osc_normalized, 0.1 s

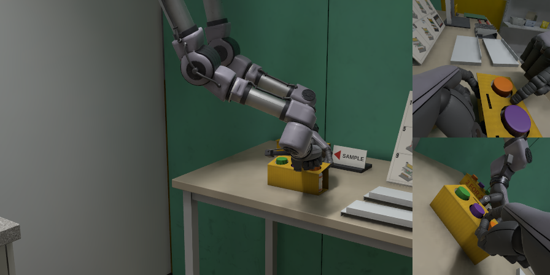R 412 -13 61, 10 29 -95, -4 96 29, 0, tips 33 78 94, 26 110 121, 5 40 64, -11 37 59, -27 36 54. L 413 94 47, -21 -63 -74, -97 19 12, 23, tips 15 -20 108, 23 -73 110, 5 -44 74, -11 -40 66, -27 -38 59. Base. Camera 717 -1825 676, -31 92 -26, 95 31 -2

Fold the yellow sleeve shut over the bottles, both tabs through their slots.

[0.000, 0.000, 0.000, 0.000, 0.000, 0.000, 1.00, 0.000, 0.000, 0.000, 0.000, 0.000, 0.000, 0.000, 0.000, 0.000, 0.000, 0.000, 0.000, 0.000, 0.000, 0.000, -0.005, 0.000, -0.003, 0.000, 0.000, 0.000, 0.53, 0.001, 0.003, 0.006, 0.000, 0.000, 0.000, 0.000, 0.000, 0.000, 0.000, 0.000, 0.000, 0.000, 0.000, 0.000, 0.000, 0.000, 0.000]
